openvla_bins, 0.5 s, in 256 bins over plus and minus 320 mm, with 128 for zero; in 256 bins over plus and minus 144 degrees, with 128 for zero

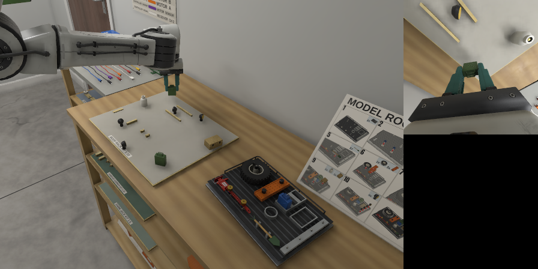R -128 -203 1218, -3 80 60, -99 5 -11, 34. Base. Camera 649, 3 -80 -60

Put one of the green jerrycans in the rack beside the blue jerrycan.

129 110 115 128 128 128 77 128 128 128
